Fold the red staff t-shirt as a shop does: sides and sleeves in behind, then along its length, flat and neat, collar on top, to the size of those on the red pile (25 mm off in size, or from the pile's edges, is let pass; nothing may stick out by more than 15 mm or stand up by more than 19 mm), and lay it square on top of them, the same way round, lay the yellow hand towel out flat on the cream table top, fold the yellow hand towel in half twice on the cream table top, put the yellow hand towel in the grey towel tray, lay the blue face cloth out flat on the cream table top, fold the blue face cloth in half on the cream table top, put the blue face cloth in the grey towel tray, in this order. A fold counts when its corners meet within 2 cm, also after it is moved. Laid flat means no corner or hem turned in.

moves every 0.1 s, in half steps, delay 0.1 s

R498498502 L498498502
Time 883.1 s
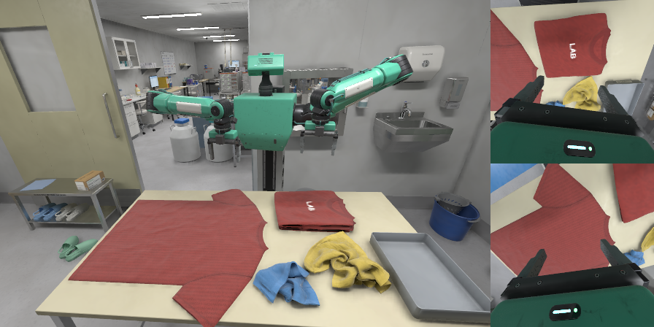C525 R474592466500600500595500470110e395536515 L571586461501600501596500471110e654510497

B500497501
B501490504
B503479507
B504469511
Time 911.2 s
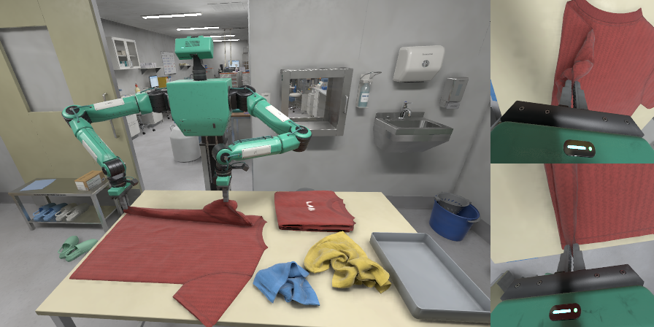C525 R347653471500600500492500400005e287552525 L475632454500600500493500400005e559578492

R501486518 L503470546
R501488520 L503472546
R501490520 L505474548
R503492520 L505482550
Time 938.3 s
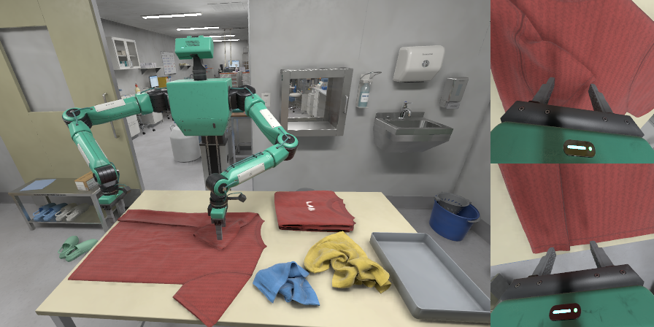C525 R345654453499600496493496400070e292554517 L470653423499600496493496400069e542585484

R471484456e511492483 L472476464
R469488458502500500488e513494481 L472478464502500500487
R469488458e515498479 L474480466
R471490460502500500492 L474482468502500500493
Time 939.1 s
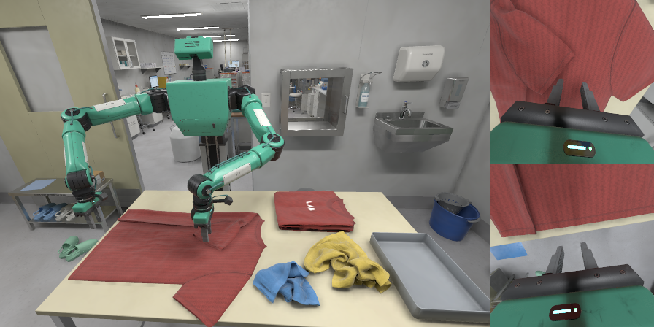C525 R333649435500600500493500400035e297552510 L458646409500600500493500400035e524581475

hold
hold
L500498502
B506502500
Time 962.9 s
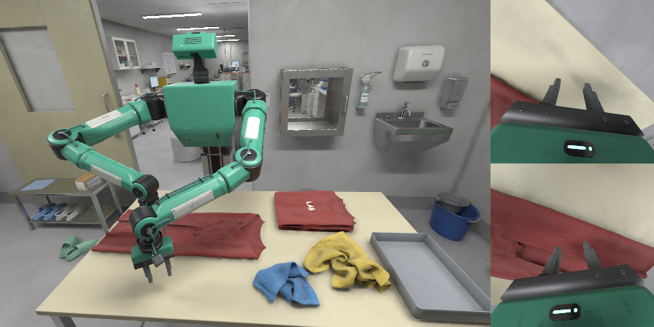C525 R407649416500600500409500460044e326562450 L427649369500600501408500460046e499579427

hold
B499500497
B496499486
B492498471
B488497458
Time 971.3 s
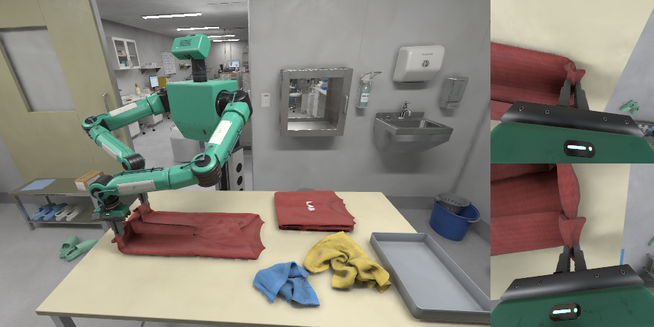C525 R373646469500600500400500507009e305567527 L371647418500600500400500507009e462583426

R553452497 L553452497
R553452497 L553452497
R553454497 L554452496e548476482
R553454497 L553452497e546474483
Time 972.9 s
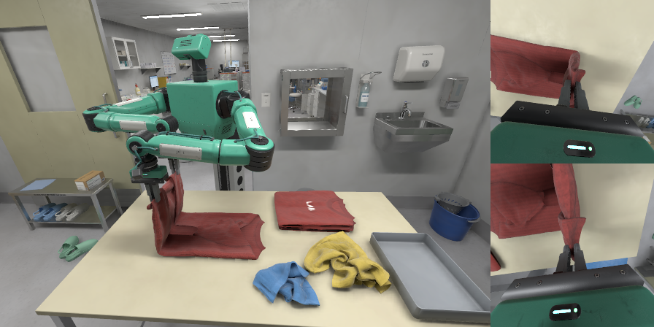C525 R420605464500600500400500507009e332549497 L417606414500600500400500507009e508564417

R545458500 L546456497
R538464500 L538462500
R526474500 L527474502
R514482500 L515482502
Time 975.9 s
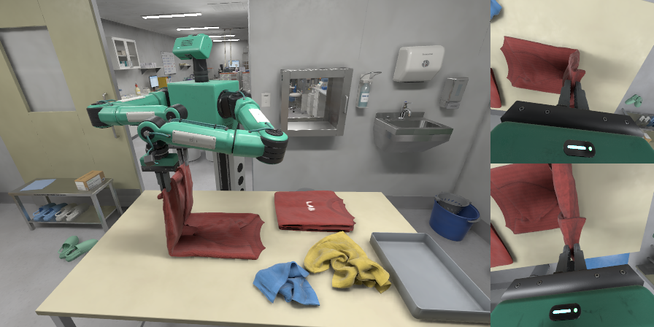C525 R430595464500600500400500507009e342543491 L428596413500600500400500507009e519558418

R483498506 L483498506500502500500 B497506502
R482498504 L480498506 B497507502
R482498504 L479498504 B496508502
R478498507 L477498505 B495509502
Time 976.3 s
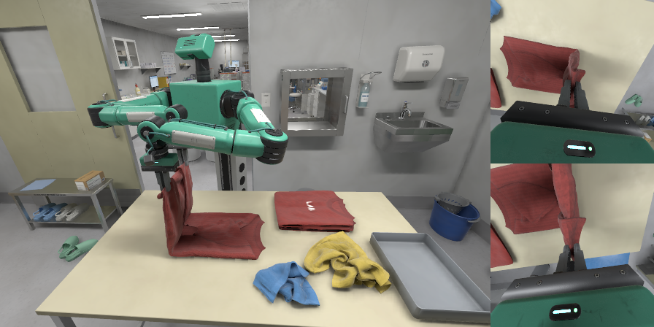C525 R430595464500600500400500507009e342544492 L428596413500600501400500508009e518558417

R475498506500502500500 L475498506 B495509502
R473498505 L471496506499502498500 B495509502
R473498505 L468496506 B495510503
R471498506 L468498506 B494511503
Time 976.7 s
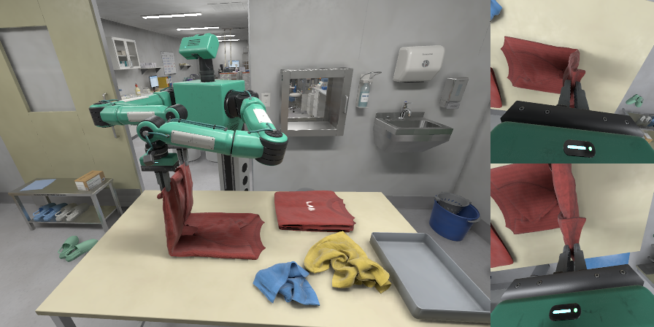C525 R430595464501600500400501507009e342544494 L427596413501600500400501508009e518559415

R471498506500502500500 L469498507 B494512503
R469498507 L467498508499502503500 B494512503
R467498508 L465496507 B493512503
R464498506500502500500 L460498508500502500500 B493513503
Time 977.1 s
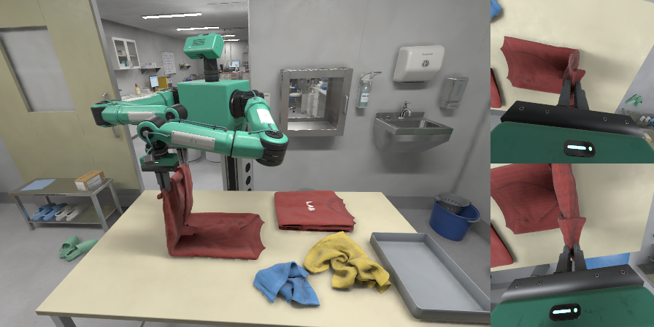C525 R430595464501600500400501507009e343544497 L427596413500600500400500508009e518559415

R462498506 L460498508 B493514504
R464498505 L462498506 B493514504
R465500507500502500500 L462498506 B492514504
R463498508 L460498507500502500500 B492514503
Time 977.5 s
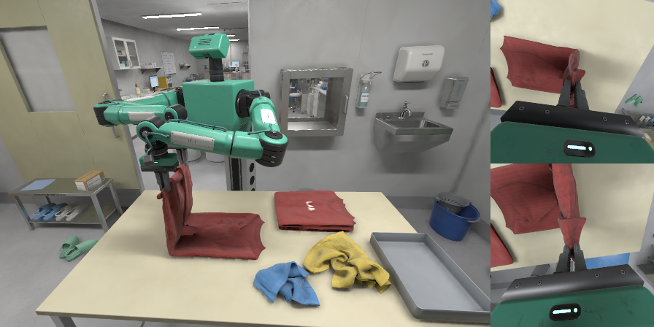C525 R430595464501600500400501507009e344544499 L427596413501600501400501507009e518559415

R462498506 L458498508 B492514503
R462498506498502501500 L458496508498502501500 B492515504
R460498507e469492527 L457498506 B492515504
R463498507 L460498507500502500500 B492515504
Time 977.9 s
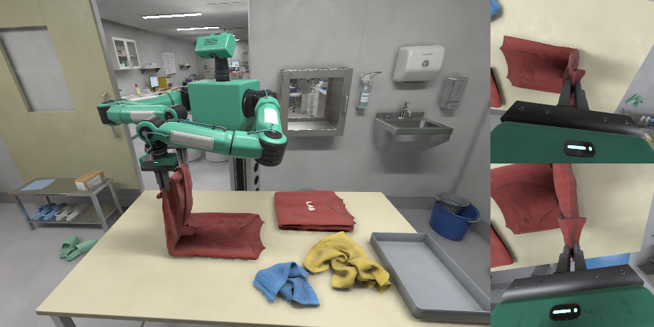C525 R429595464501600499400501508009e346544503 L427596413501600500400501507009e518559415

R460498507500502500500 L458498508 B492515504
R460500506 L457496508 B492515504
R462498505501502502500 L458498507498502501500 B492515504
R463498507 L460498506e457490505 B492515504
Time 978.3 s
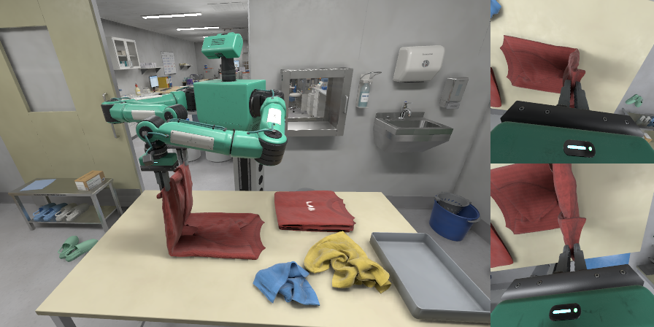C525 R429595464501600499400501508009e348543508 L427596414501600501400501507009e518559416

R463498507500502500500 L462498505 B492515504
R463500507 L463498507500502500500 B492514504
R463500507500502500500 L461498508 B492514503
R464498506 L461496508 B493514503
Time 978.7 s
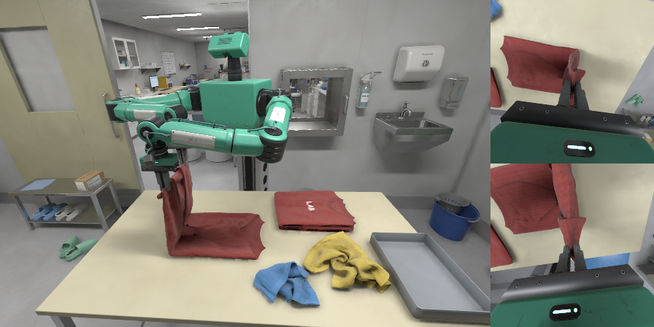C525 R429595464501600500400501508009e351543514 L427596414501600500400501508009e518557418

R464498506 L461498507 B493514504
R468498504500502500500 L466498505500502500500 B493513504
R471498504 L468498503 B493513503
R469498505 L467498506 B493513503
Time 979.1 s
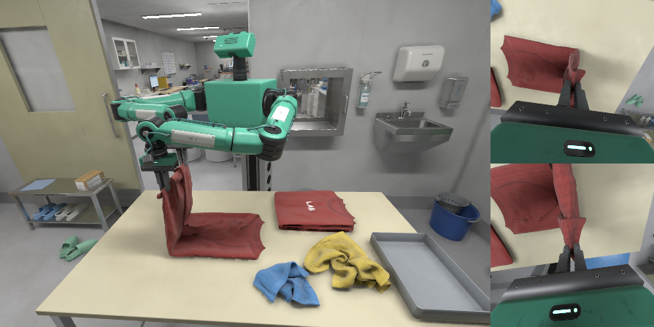C525 R429595464501600500400501508009e353543517 L427596413501600501400501507009e518556420

R469498505 L468498508498502501500 B494512503
R473498505500502500500 L471496506 B494511503
R475498504 L471498504 B494510503
R477498503 L475498504 B495510502
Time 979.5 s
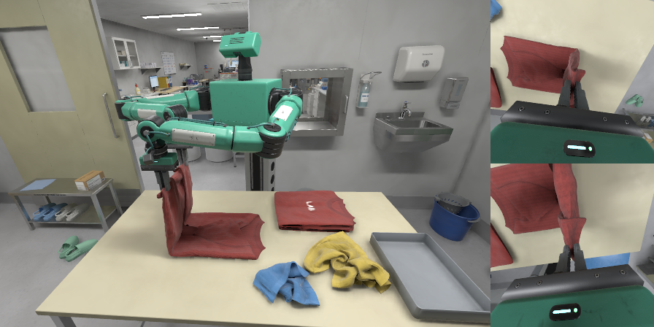C525 R429595464501600500400501507009e357544522 L427596414501600500400501507009e518555423

R478498505499502503500 L476498506 B495510502
R479498504 L477498503 B495509502
R481498503 L481498503501502502500 B496508502
R482498505 L484496504 B496507502
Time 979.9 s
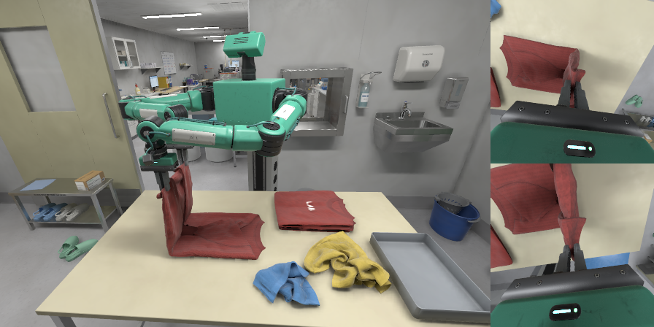C525 R429595464500600500400500508009e359544524 L427596414501600500400501507009e518555425

R486498503 L484498504 B496506502
R488498504 L487498505 B497506502
R488498504500502500500 L489498505 B498505501
R492498502 L492498502 B498504501
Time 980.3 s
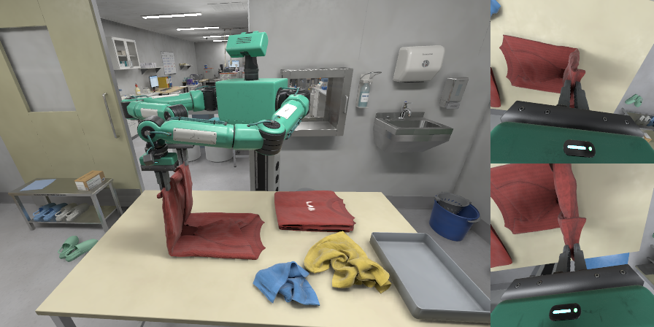C525 R429595465500600500400500507009e361544526 L427596414500600501400500507009e518554426

R494498501 L494498501 B498503501
R496498502 L496498502 B499503501
L499498503
R503498501
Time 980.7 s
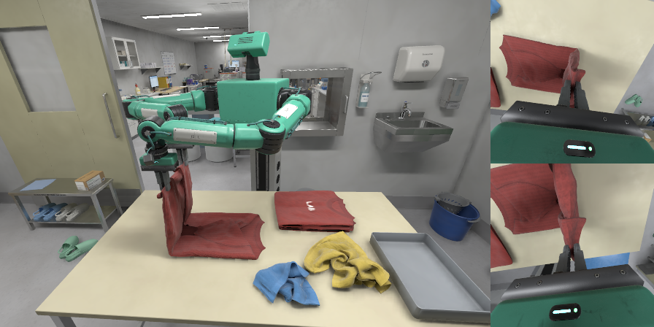C525 R429595464500600500400501508009e362544527 L427596414500600501400500507009e518554427

hold
R501498502
hold
hold
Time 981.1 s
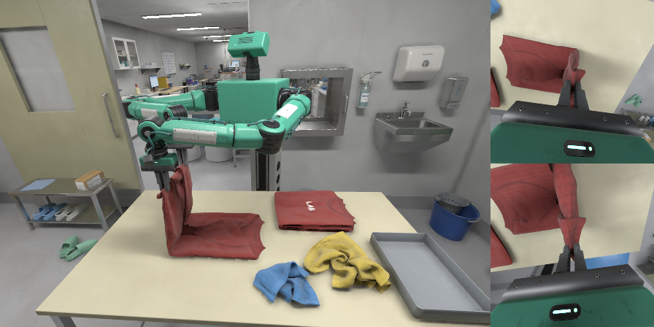C525 R429595464500600500400501508009e362544527 L427596414500600501400500507009e518554427

hold
R509502500 L509502500
R515508499 L515508499
R526518498 L526518498
R537526497 L536526496
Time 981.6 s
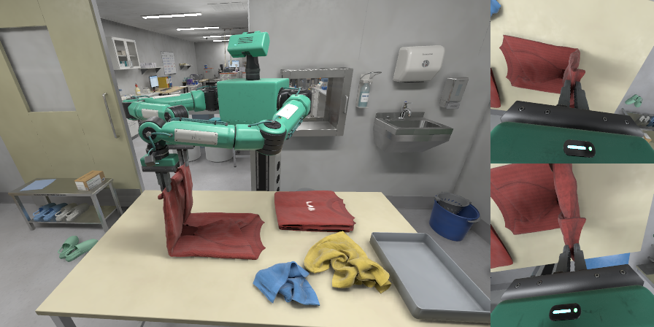C525 R431597464500600500400501508009e363545525 L429597414500600501400500507009e521556426

R545534496 L545534496
R551538495 L548538494
R551538495 L549538496
R549538496 L549540496
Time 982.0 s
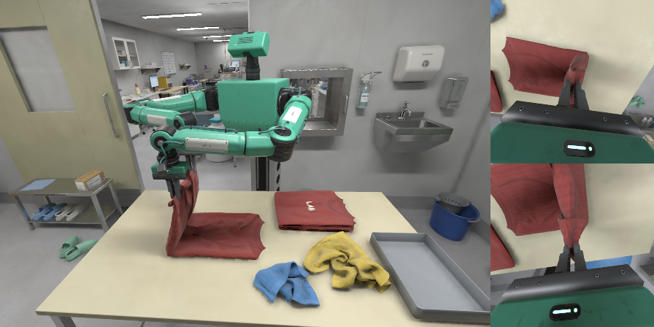C525 R440605463500600500400500508009e368550517 L438605412500600500400500507009e531562423

R549540496 L549538496
R552542497 L549540496
R550540498 L547540497
R547540497 L547540497
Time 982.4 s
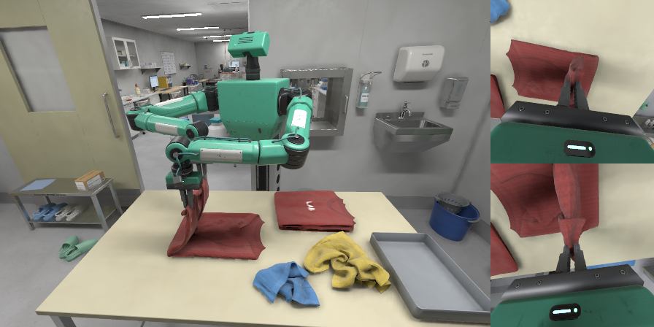C525 R450613461500600500400500508009e372554511 L447613411500600500400500507009e539566422

R547540497 L547540495
R550538498 L547540497
R550540498 L547542497e544516498
R547542497e535524472 L547542497
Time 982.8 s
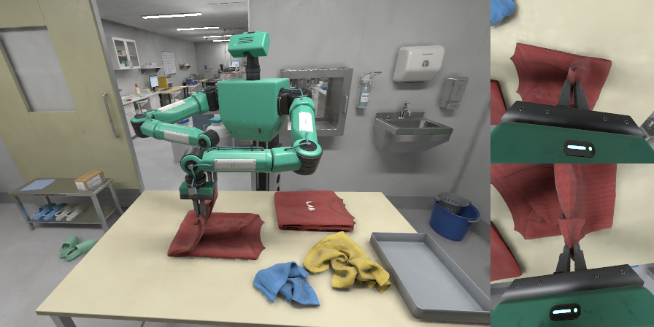C525 R462624460500600500400500508009e382562503 L458624410500600501400500507009e552572421

R546542498 L547540497
R547542499 L547542497
R547542499 L547544499
R546542498 L546542498
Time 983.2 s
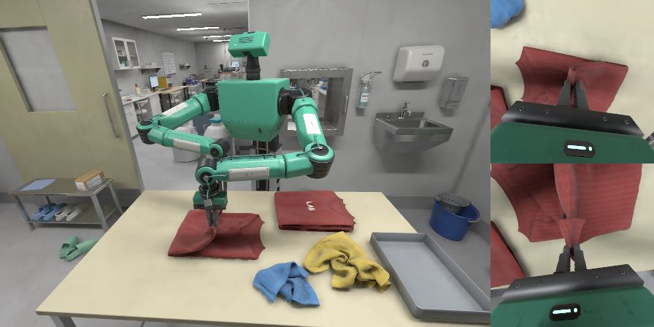C525 R472633459500600500400500508009e390568497 L469634409500600501400500507009e562576422

R547542499 L546542498
R546540498 L546542498498500501500
R546542498 L546542498
R547542499 L546542498
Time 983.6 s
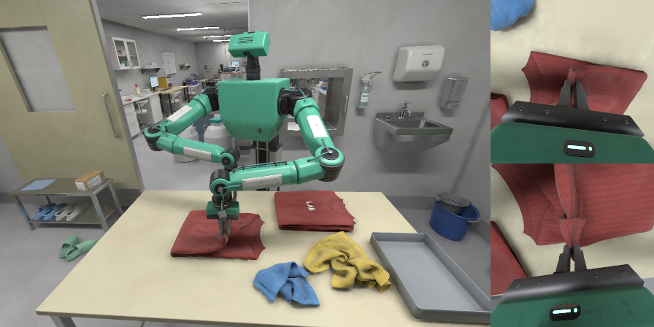C525 R481642458500600500400500508009e397573494 L478643408500600500400500507009e569579423

R547542499 L546542498
R546540498 L546540498
R541536497 L541536497
R535528498 L536530500
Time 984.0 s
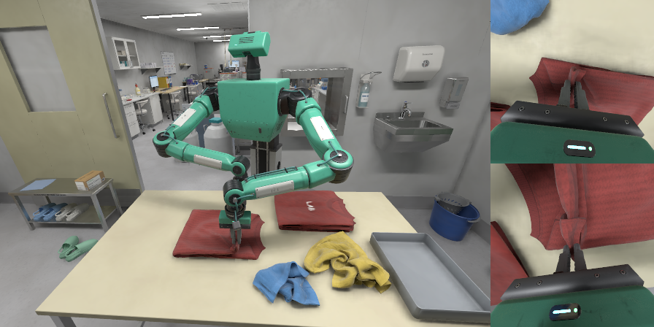C525 R491652457499600500400499508009e407580490 L488652407499600500400499507009e578582425

R524520499 L525522501499500498500
R514512502 L515512499
hold
R501500502
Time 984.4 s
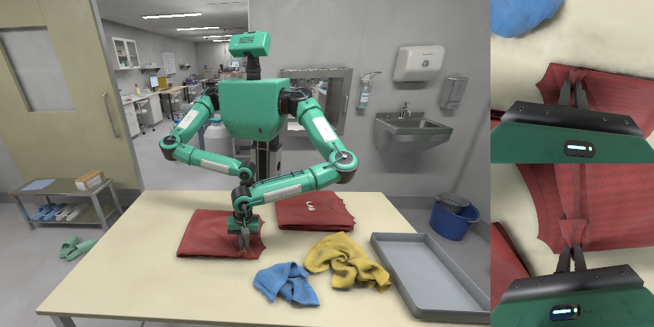C525 R497657457499600500400499508009e413583489 L494658406500600500400500507009e582584427

hold
hold
hold
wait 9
R505500502500498500504 L506500504500500500504
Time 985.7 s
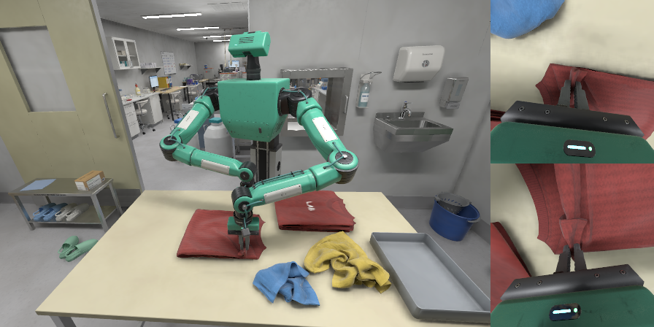C525 R497657456500600500400500508009e413584489 L494658406500600500400500507009e582584427

R511500504500498500524 L511500504500500500523
R513498503499500498500 L513498503
R510496502 L510494502
R504488503 L505488502
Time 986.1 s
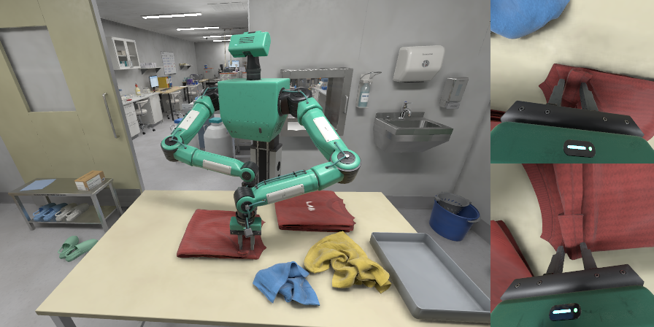C525 R499657456500600500400500507033e414584489 L496658406500600500400500507032e584584427

R499480503 L499480503
R496476502 L496476502
R495478503 L497476504
R495478503 L496476504
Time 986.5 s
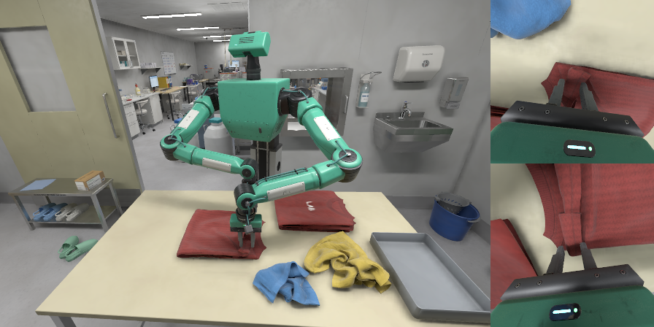C525 R499654457500600500400500507033e414583488 L496654406500600500400500507032e585582427

R495478503500500500495 L493478504500500500496
R490482503 L490482503
R486488503501500497491 L486486503499500498491
R481492503 L482492504
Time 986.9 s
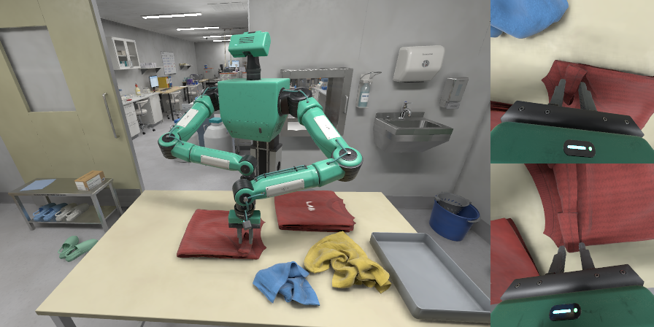C525 R497649457501600500400501507020e411580488 L494650406500600500400501507020e584581426

R479496503501500497495 L480496505501500497495
R479500502499500498500 L479498506501500497500
R479500502498500496495 L479498506498500496496
R479500502 L479500506e472496494
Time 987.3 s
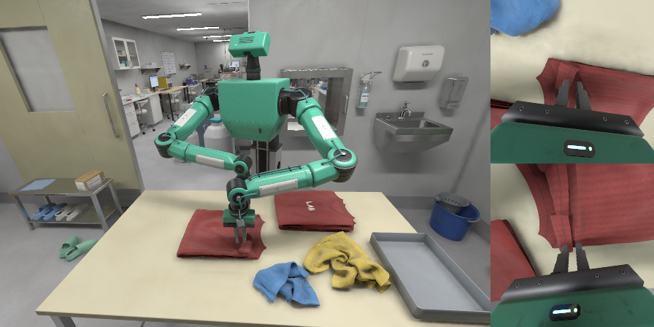C525 R493649456503600500400503507010e406580491 L490650407503600500400503507011e579581425

R479500502 L479500506
R480498501499500498500e483492506 L480498505499500498500
R480498501501500497496 L480498505501500497496
R479500502 L479500506
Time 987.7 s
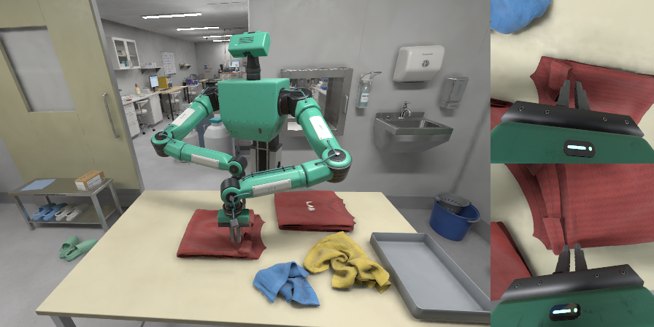C525 R489649456504600500400504507002e403579492 L486650408504600499400504507003e575581424

R479502502499500498495 L479500506499500498495
R481500503 L482500504
R486500503 L487498504
hold
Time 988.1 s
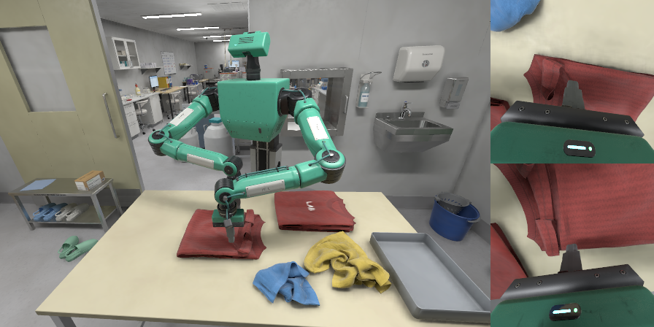C525 R484650456506600500400506507000e399579494 L482650408505600500400505507000e570581424

R498498501
hold
L499498503
hold
hold
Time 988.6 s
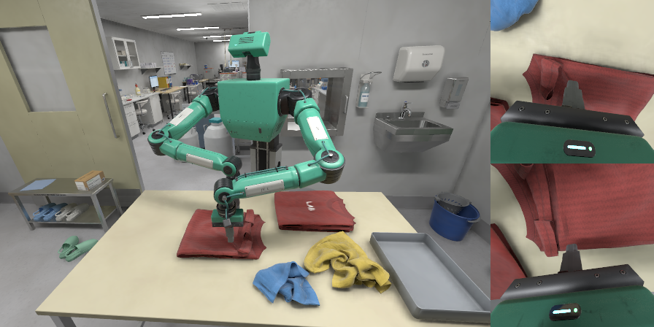C525 R484650456505600500400505507000e399579495 L481650408505600499400505507000e569581424

R503508501 L501508502
R504516500 L504516503
R506522499 L506522504
R506524499501500502500 L506524504
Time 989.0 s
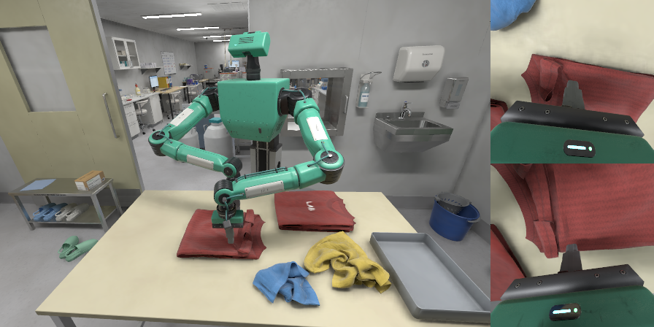C525 R484652456505600500400505507000e399580495 L481652408505600500400505507000e569582424

R506526499 L506526504
R508524498 L505524502501502502500
R508522498498500501500 L504522503
R506518499 L504518503
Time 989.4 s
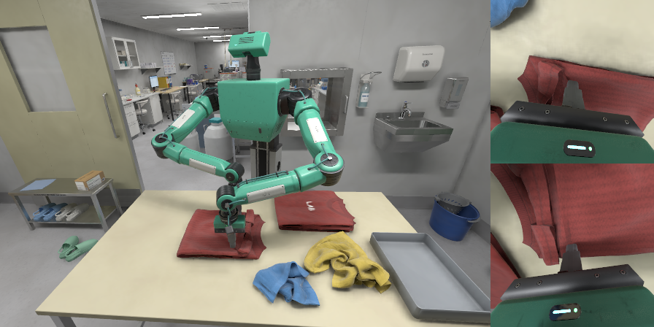C525 R486658455505600500400505507000e402583494 L483658409504600500400504508000e570585426

R503510501 L502508504
hold
hold
hold
